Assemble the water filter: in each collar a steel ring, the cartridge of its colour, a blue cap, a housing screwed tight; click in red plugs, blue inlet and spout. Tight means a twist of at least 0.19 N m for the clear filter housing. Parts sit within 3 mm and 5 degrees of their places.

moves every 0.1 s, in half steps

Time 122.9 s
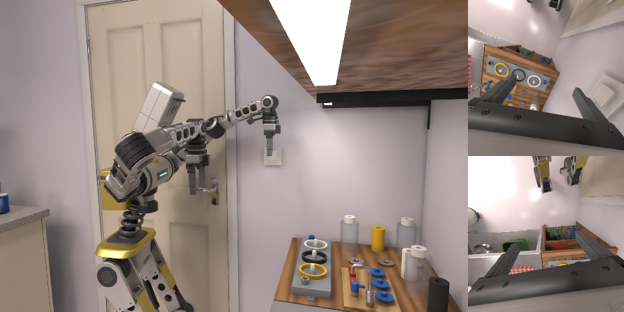C507 R466563519500600500515500599110e433521456 L537540584500600500515500599110e477511614

hold
R501498493 L496500484496506501500
R507494482 L487498459487514504500
R512504467 L475494431477522506500e507510496
R516524455 L463486406469530506500
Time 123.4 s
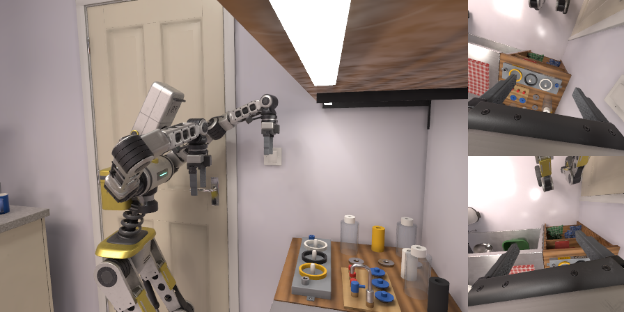C507 R468563514500600500515500599110e432522454 L534539574497599488527512596110e477512613

R519542446 L453476393462536508500
R522550440 L442464385455538509500
R519548446 L433452388452538509500
R515538459 L428440396452536509500e503510480
R510524473 L424428406452534512500e503512477
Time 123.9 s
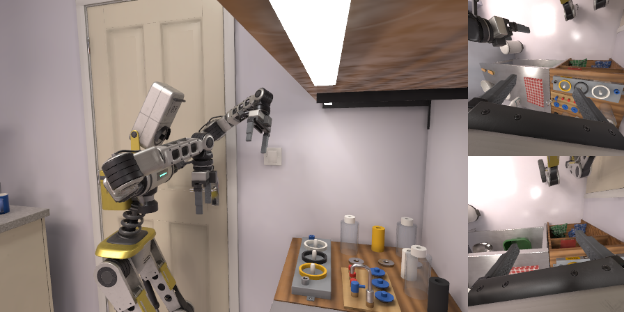C507 R473575501500600500515500599110e427533447 L518526544480586453553550568110e478514608

R504510487 L421420418451532513500e501508479
L419410432451532513500e497502483
L416402443452530515500e494502483
L416396454454528516500e494500483
L418392467454526519500e494500483
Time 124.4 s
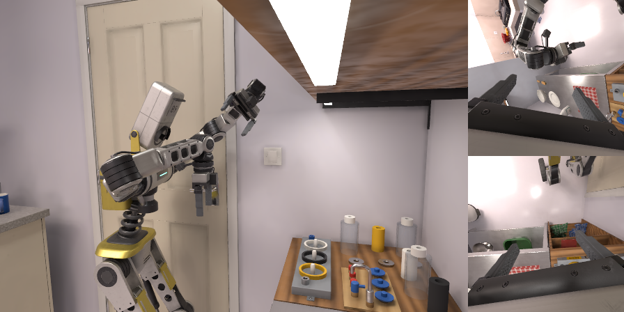C507 R473575500500600500515500599110e426533447 L496501528455555430558578524110e477515603

L419386483455526520500e491498486
L419384494455526520500e490494487
L421382507456528522500e489494489
L424380521458528526500e491494489
L430380535459528527500e491494492
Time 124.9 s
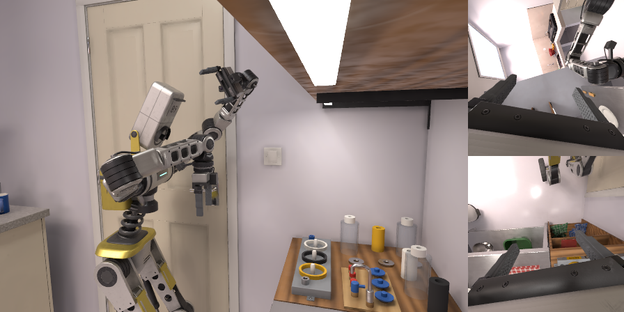C507 R473575500500600500515500599110e426533447 L475470529430515430542588477110e474513599

L433384546462530527500e490494490
L439386557465530527500e487490490
L441390566468532527500e487490490
L447394577468534527500e487490490
L450398586469536526500e487490490
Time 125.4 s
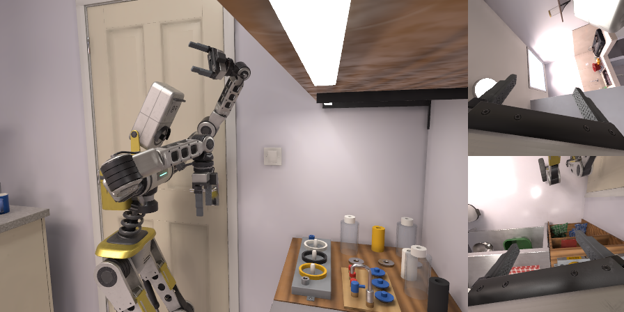C507 R473575500500600500515500599110e426533447 L459441546414477455509581442110e471510597

L453406594471538524500e486490492
L455412601472538523500e484490490
L458420607475538520500e486490492
L456430611478538514500e483488492
L466452584483528509500
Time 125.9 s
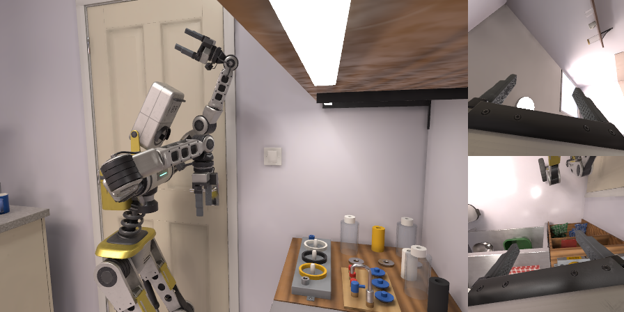C507 R473575500500600500515500599110e426533447 L446419573410456493474564428110e467507595

L485480538490514504500
L499496507
hold
hold
L482490527493506499500
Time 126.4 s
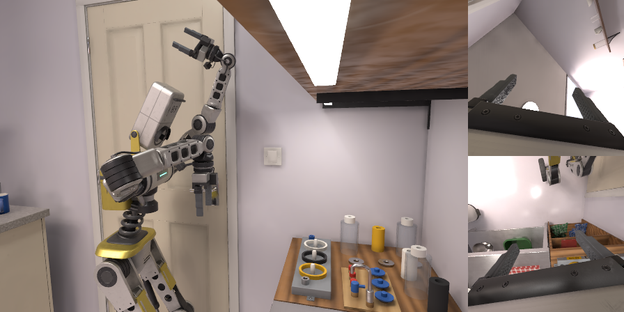C507 R473575500500600500515500599110e426533447 L445418576411455498470562427110e466507594

L456476571483516497500
L429472599476518493500
L414482600473512488500
L405498589470504482500
L398512579469496478500
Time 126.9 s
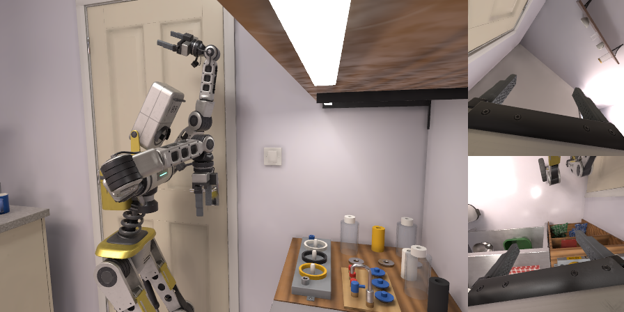C507 R473575500500600500515500599110e426533447 L424414599407468516469547417110e462503595

L392524568467490474500
L386534557466486472500
L386544545464482471500e488480521
L387554535464480468500e488480524
L390564527464480465500e482480521
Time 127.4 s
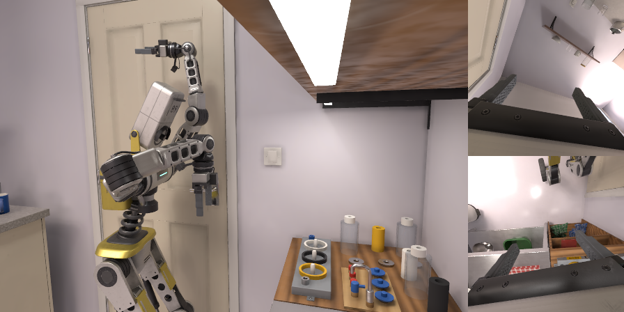C507 R473575500500600500515500599110e426533447 L393425611400499506494524403110e458497599

L390572518463480464500e476480519
L395580507464480462500e475480520
L401586498464480459500
L408594491463482458500
L416600483463482455500
